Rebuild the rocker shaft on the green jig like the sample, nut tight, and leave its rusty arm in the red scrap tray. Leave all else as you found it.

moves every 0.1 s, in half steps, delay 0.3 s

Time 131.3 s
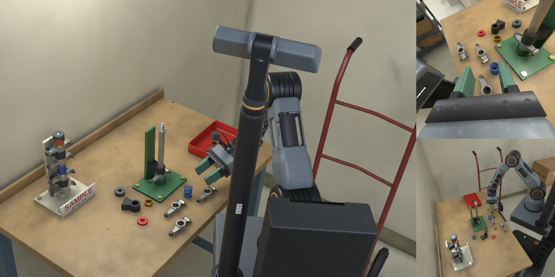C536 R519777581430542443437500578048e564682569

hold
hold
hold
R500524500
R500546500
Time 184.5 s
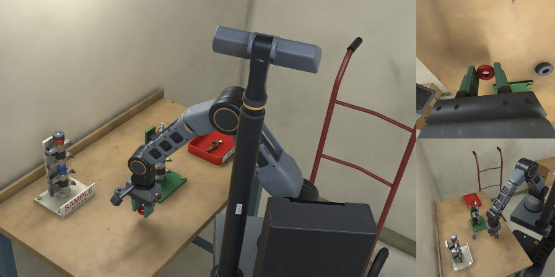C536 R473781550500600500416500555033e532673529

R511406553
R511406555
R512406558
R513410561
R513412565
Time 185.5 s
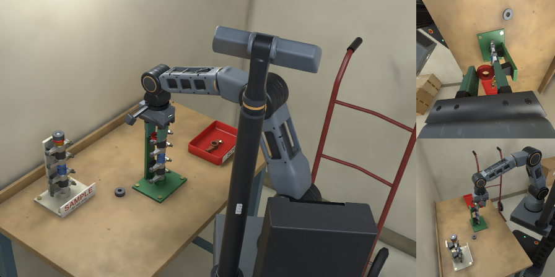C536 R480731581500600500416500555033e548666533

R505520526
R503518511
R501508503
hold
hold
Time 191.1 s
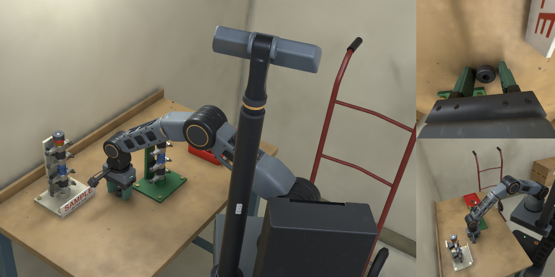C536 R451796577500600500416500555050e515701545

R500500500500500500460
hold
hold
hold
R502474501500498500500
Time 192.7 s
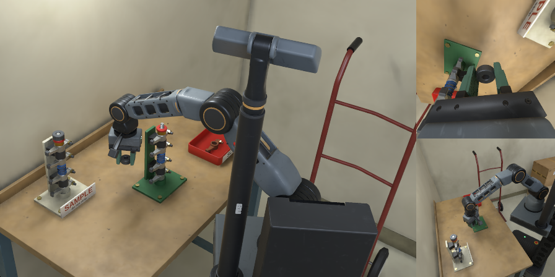C536 R457758582500600500401500488032e527683542

R530426516498444499500
R535430516498446499500
R539434516500446500500
R545436517500444500500
R552444519501446498500
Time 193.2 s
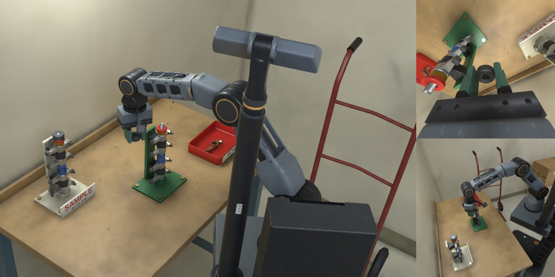C536 R464741586500600499417499445032e534676541

R554454518501448498500
R553472517500454500500
R548490517498460499500
R534514513498472499500
R519526507500484500500
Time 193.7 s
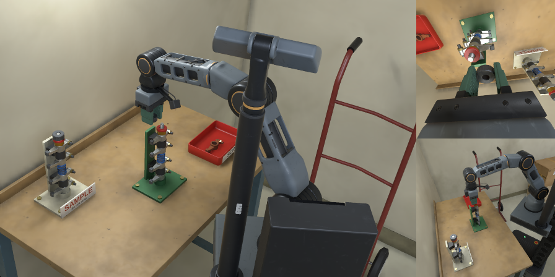C536 R477727591500600500453500412032e544669539

R506520501
R503506499
hold
hold
R500510500
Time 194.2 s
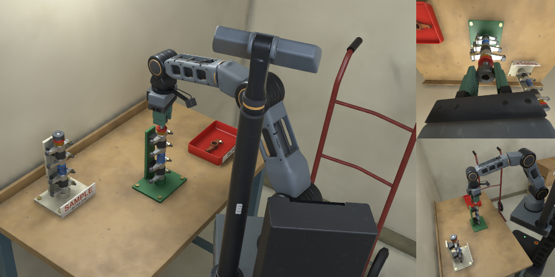C536 R482731593500600500465500406032e547668539

R498520499
R498522499
R500516500
R500508500
hold
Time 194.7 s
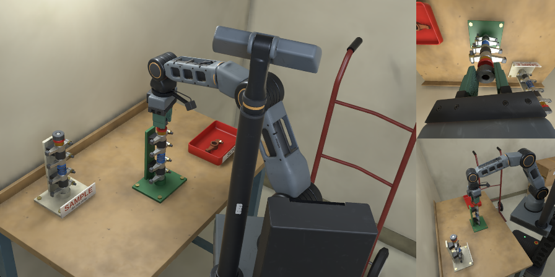C536 R482735593500600500465500406032e546668539

hold
R500502500500544500500
R500502500500590500500
R500502500500608500500
R500502500500612500500
R500502500501612498500
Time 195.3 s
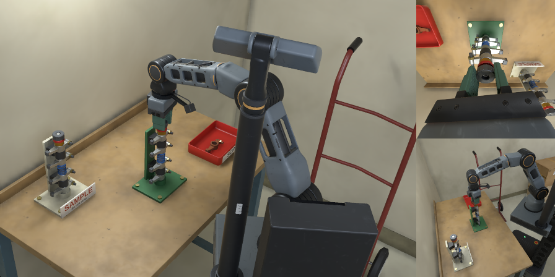C536 R482735593500600500438500422032e546669539

R500502500501610498500
R500502500501610498500
R500502500501610498500
R500502500501612498500
R500502500501610498500
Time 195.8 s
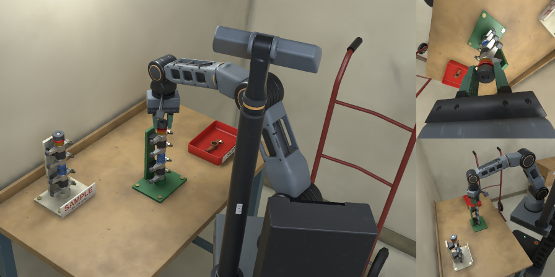C536 R482735593500600500400500502032e546669539

R500502500501610498500
R500502500501608498500
R500502500501610498500
R500502500500610500500
R500502500500610500500
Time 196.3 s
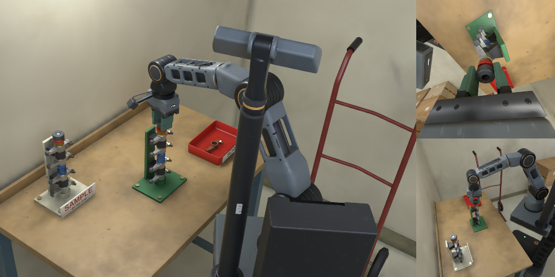C536 R482735593500600500459500591032e546668539

R500502500501602498500
R500502500501564498500
R500502500500524500500
hold
hold
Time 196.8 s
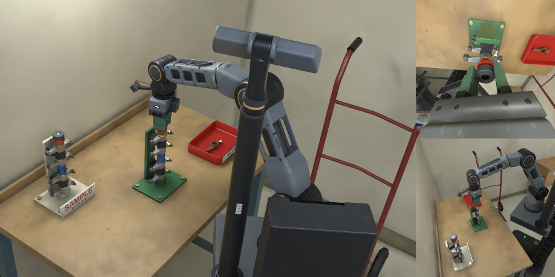C536 R482735593500600500545500590032e546669539

R500502500501498498512
hold
hold
R500502500500500500500
hold
hold
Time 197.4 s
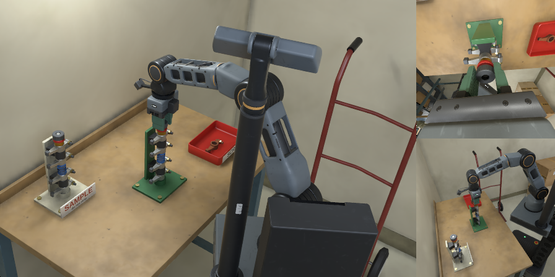C536 R482736593500600500546500589038e546669539

R500498500500492500500
R500500500500452500500
R500500500500412500500
R500500500500392500500
R500500500500386500500
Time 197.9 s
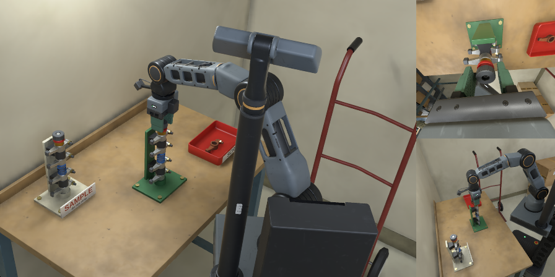C536 R482736593500600500533500594044e546669539

R500500500500388500500
R500500500498388499500
R500500500498388499500
R500500500497388501500
R502498501499388502500
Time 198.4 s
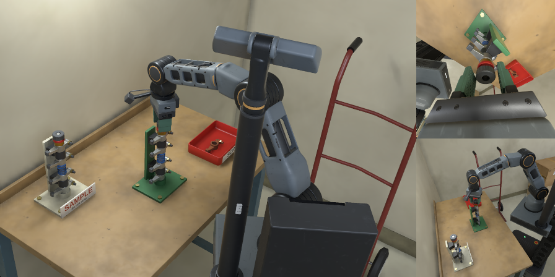C536 R482736593500600500445500584044e546669539

R502500501500386500500
R500500500500386500500
R498500499498388499500
R500500500500388500500
R500500500499388502500
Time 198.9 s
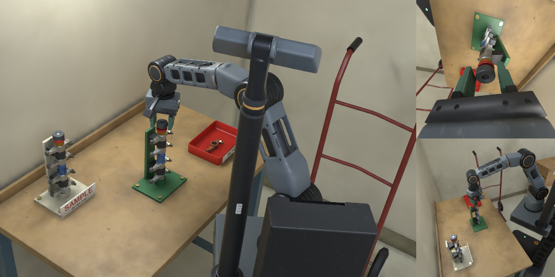C536 R482736593500600500401500484044e546669539

R500498500499388502500
R502500501498388499500
R502500501500388500500
R500500500500388500500
R500500500500386500500
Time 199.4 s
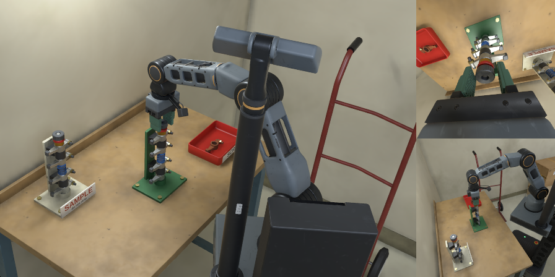C536 R482736593500600500464500407044e546669539

R500500500500388500500
R500500500500388500500
R501500498500388500500
R500500500500388500500
R500500500498388499500
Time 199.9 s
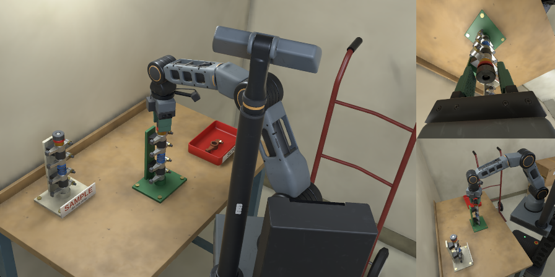C536 R482736593500600500554500416044e546669539

R500500500498388499500
R500500500499386502500
R500498500499388502500
R502498501500396500500
R500500500500434500500
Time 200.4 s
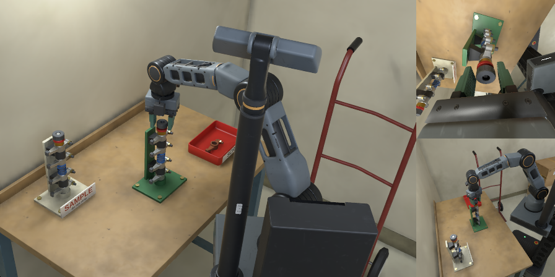C536 R482736593500600500600500505044e546669539

hold
hold
R500500500500500500460
R500500500500500500460
R500500500500500500460
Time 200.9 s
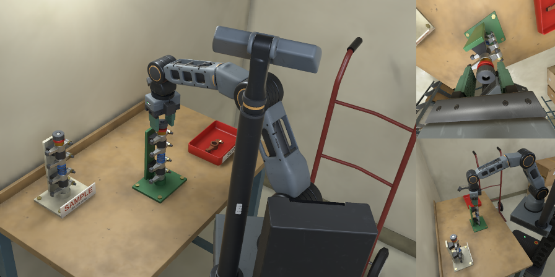C536 R482736593500600500579500561044e546669539

R502500501500500500460
R500500500500500500466
hold
R500500500500508500500
R500500500500546500500
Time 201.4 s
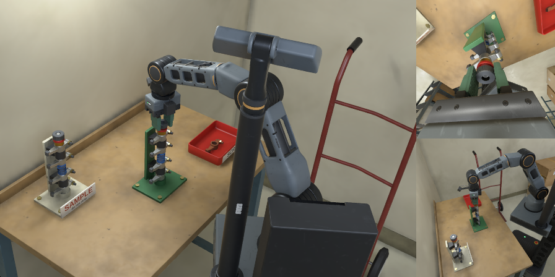C536 R482736593500600500579500561033e546669539

R500500500500588500500
R500500500500610500500
R500500500500612500500
R500500500501612498500
R500500500501612498500
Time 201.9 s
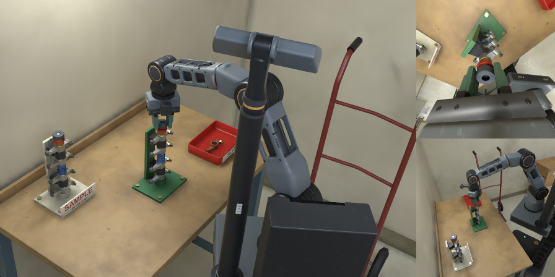C536 R482736593500600500599500511032e546669539

R500500500501612498500
R498500499501612498500
R498500499501612498500
R498500499500612500500
R498500499500614500500
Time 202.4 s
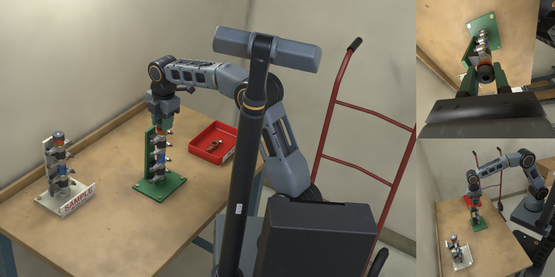C536 R482736593500600500559500420032e546669539

R498500499500612500500
R500500500500612500500
R500500500501612498500
R500500500501612498500
R499500502503614499500
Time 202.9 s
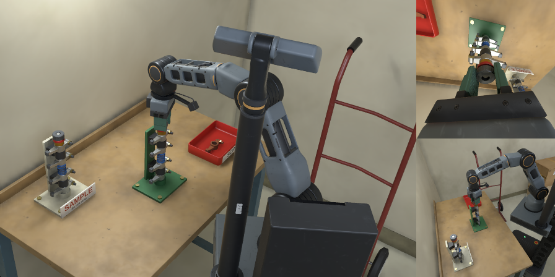C536 R482736593500600500461500408032e546669539

R499500502503612499500
R499500502503612499500
R500500500503614499500
R500500500501614498500
R500500500501612498500
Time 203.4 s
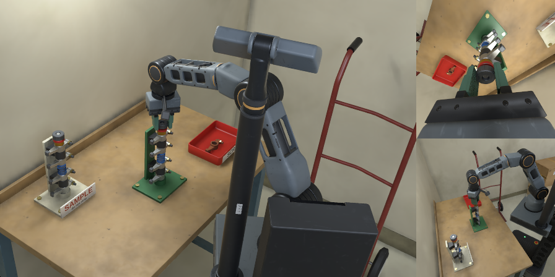C536 R482736593499600499400499499032e546669539

R500500500501612498500
R500500500501612498500
R500500500501610498500
R500500500501612498500
R500500500501612498500
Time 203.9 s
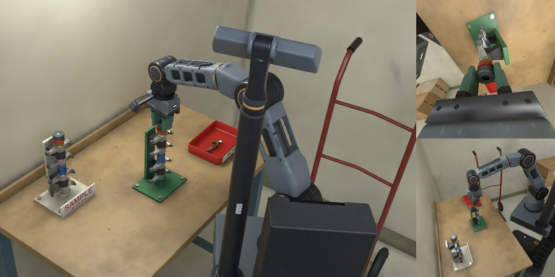C536 R482736593499600500440500580032e546668539

R500500500500612500500
R500500500500604500500
R500500500500566500500
hold
R500500500500504500500
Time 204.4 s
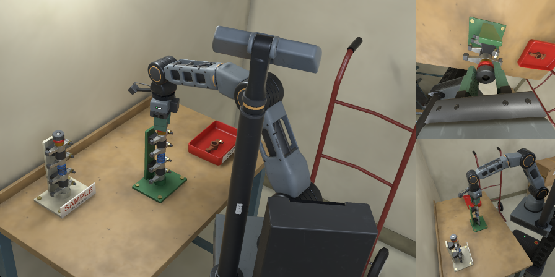C536 R482736593500600500537500593032e546669539

hold
R500500500500500500512
hold
hold
hold
R500500500500492500500
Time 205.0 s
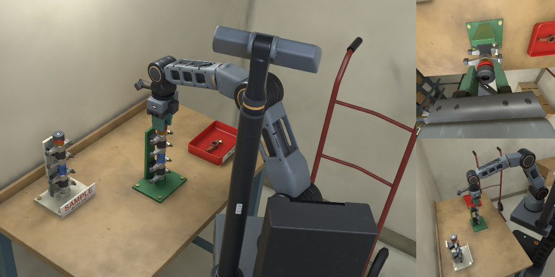C536 R482736593500600500547500588041e546669539

R500500500500454500500
R500498500498412499500
R500498500498392499500
R500500500500388500500
R500500500499388502500
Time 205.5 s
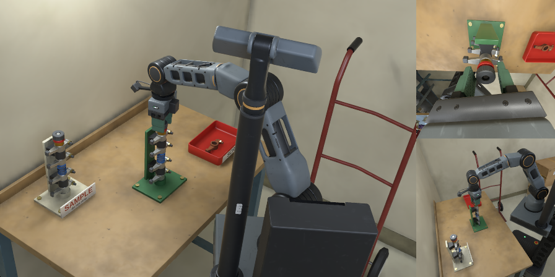C536 R482736593500600500515500599044e546669539

R500500500499388502500
R502500501500386500500
R502500501500388500500
R501500498498388499500
R500500500498386499500
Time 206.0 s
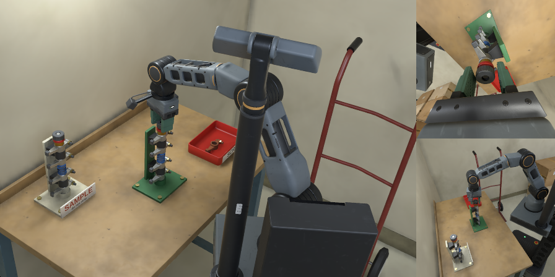C536 R482736593500600500422500562044e546669539

R500500500500386500500
R500500500499388502500
R500500500499388502500
R500500500500388500500
R500500500500386500500
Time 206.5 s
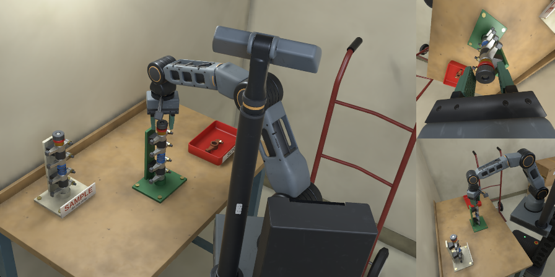C536 R482736593500600500411500455044e546669539

R500498500498388499500
R502500501498388499500
R500500500500386500500
R500500500500386500500
R500500500500388500500
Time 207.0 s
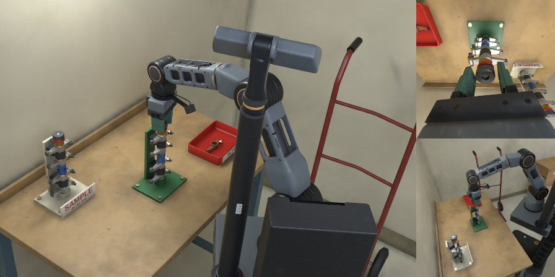C536 R482736593500600500484500401044e546669539

R500500500499388502500
R500498500499388502500
R502498501500388500500
R500500500500388500500
R501500498500386500500
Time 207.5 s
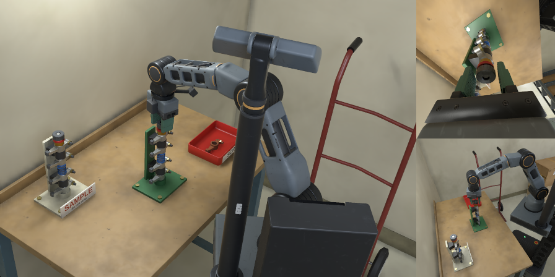C536 R482736593500600500583500445044e546669539

R501500498500388500500
R500500500500388500500
R500500500498396499500
R500500500498436499500
R500500500500476500500
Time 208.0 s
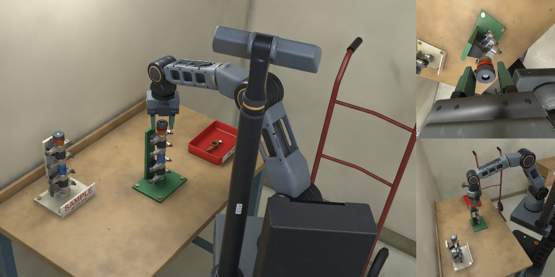C536 R482736593500600500593500536044e546669539

hold
R500500500500500500460
R500500500500502500460
R502500501500502500460
hold
R500500500500500500461
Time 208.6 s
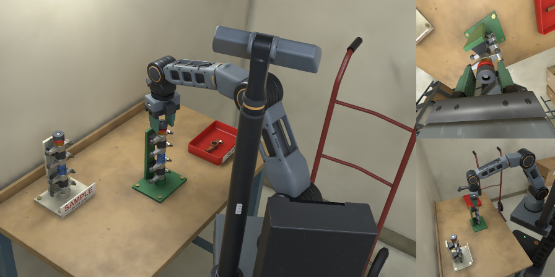C536 R482736593500600500579500561044e546669539

hold
R500500500500508500500
R500500500500546500500
R500500500502588501500
R500500500502608501500
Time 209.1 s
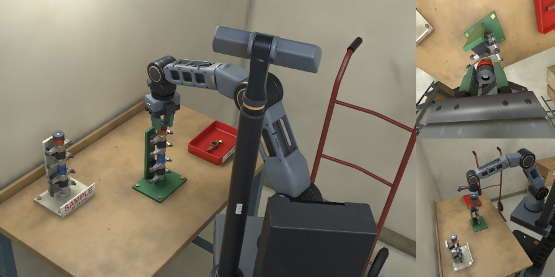C536 R482736593500600500581500559033e546669539

R500500500500610500500
R500500500500612500500
R500500500500612500500
R500500500500614500500
R500500500501612498500
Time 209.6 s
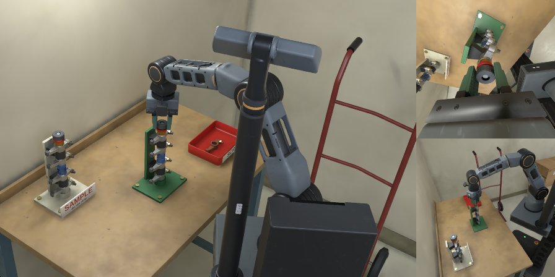C536 R482736593500600500598500481033e546669539

R500500500501612498500
R500500500501614498500
R500500500501614498500
R500500500501612498500
R500500500502612501500
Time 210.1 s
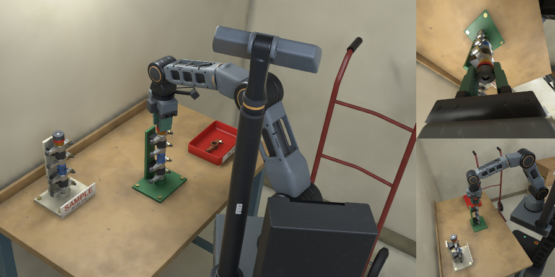C536 R482736593500600500532500405033e546669539

R500500500502612501500
R500500500501612498500
R500500500501614498500
R500500500501612498500
R500500500503612499500
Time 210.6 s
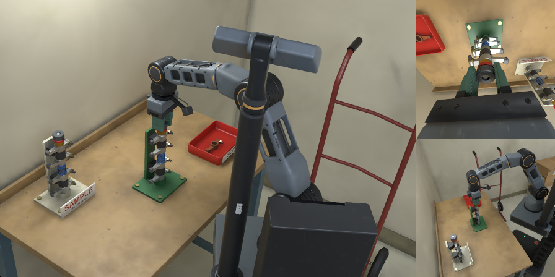C536 R482736593500600500427500432033e546669539

R500500500503612499500
R500500500501614498500
R500500500501612498500
R500500500501612498500
R500500500501614498500
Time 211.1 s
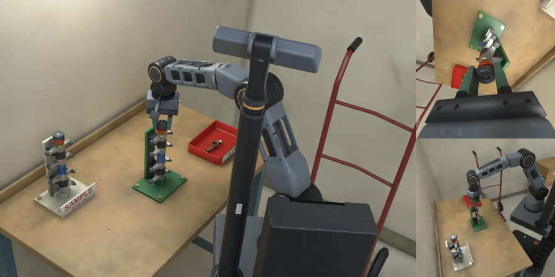C536 R482736593499600500404500529032e546669539

R500500500500614500500
R500500500500612500500
R500500500500612500500
R500500500500614500500
R500500500500604500500
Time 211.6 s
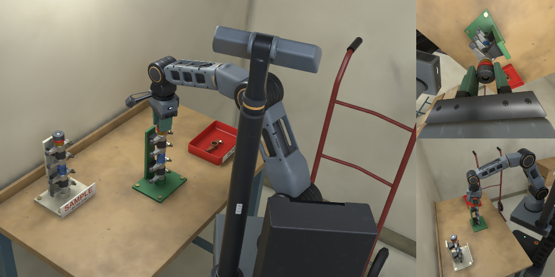C536 R482736593500600500477500597032e546669539

R500500500500566500500
hold
R500500500500504500500
hold
hold
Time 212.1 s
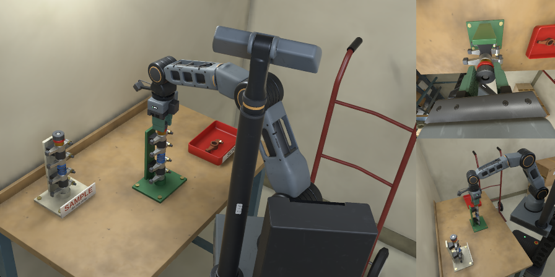C536 R482736593500600500546500589032e546669539

R500500500500500500512
hold
hold
hold
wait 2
R500498500500492500500
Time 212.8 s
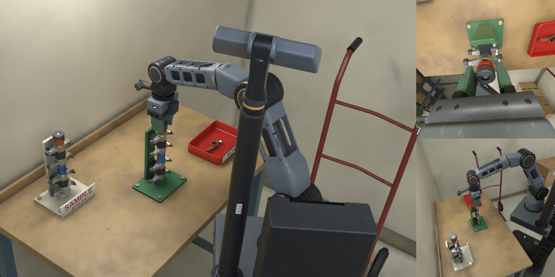C536 R482736593500600500547500588044e546669539

R500498500500454500500
R500500500500412500500
R500500500500392500500
R500500500500388500500
R500500500498386499500
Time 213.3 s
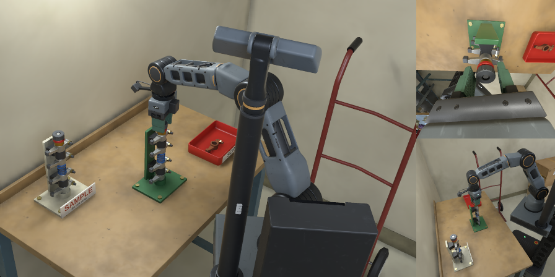C536 R482736593500600500515500599044e546669539

R500500500498388499500
R500500500500388500500
R500500500499388502500
R500500500499388502500
R502500501500388500500
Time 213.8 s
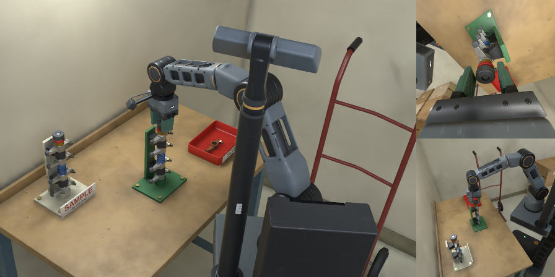C536 R482736593500600500422500562044e546669539

R502500501500388500500
R501500498498388499500
R500500500498388499500
R500500500500388500500
R500500500500388500500
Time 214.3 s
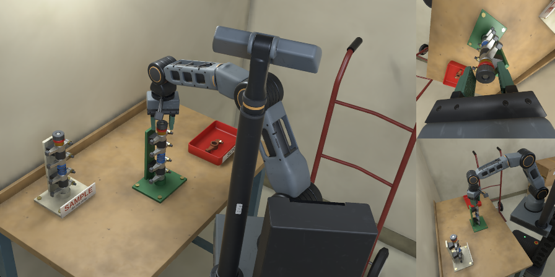C536 R482736593500600500411500454044e546669539

R500498500500386500500
R500500500500388500500
R500500500498390499500
R500500500498388499500
R500500500499388502500
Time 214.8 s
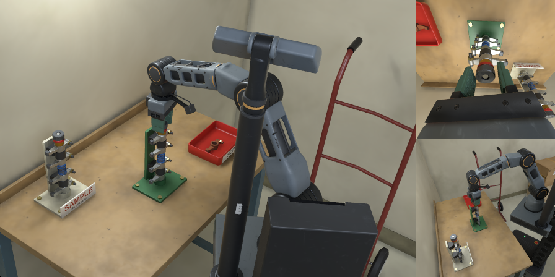C536 R482736593500600500495500400044e546669539

R500500500499388502500
R502498501500388500500
R500500500500388500500
R500500500500388500500
R501500498500388500500
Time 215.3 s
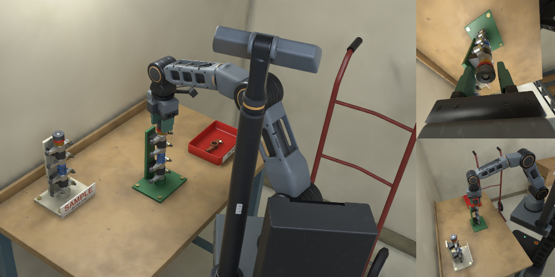C536 R482736593500600500577500436044e546669539

R500500500500386500500
R500500500498388499500
R500500500498396499500
R500500500499434502500
R500500500499476502500
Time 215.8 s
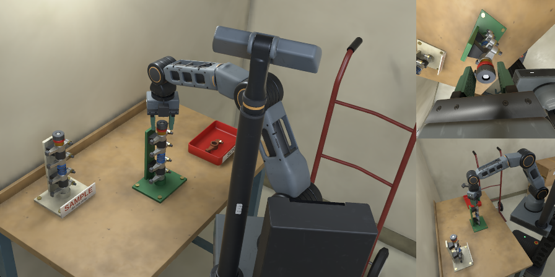C536 R482736593500600500590500544044e546669539

R502498501500496500500
R502500501500500500460
R500500500500502500460
R500500500500502500460
hold
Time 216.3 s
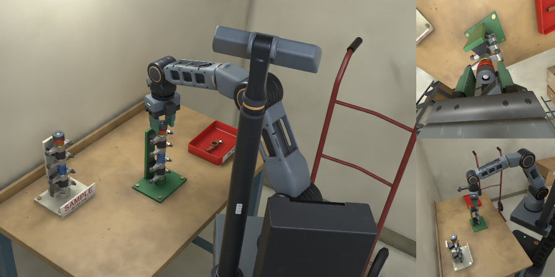C536 R482736593500600500579500561044e546669539

hold
hold
hold
R500500500500500500463
hold
hold
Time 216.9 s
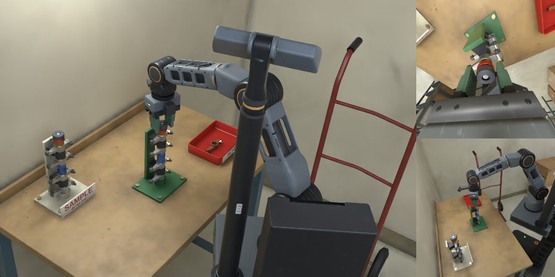C536 R482736593500600500580500560034e546669539

R500500500500506500500
R500500500500546500500
R500500500500588500500
R500500500500610500500
R500500500501612498500
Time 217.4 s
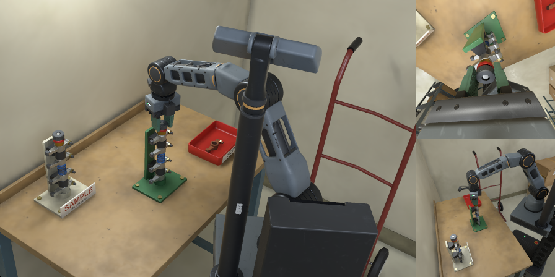C536 R482736593500600500587500549033e546669539

R500500500501612498500
R500500500501612498500
R498500499501612498500
R498500499501612498500
R498500499501612498500
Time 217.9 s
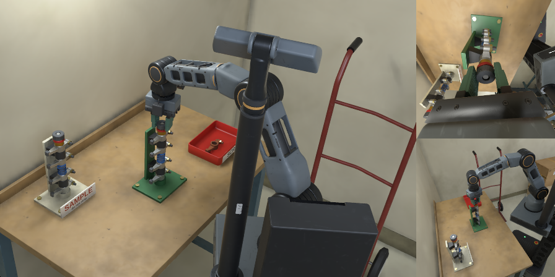C536 R482736593499600500587500451033e546669539

R498500499501612498500
R498500499501612498500
R498500499500612500500
R498500499500612500500
R497500501500612500500
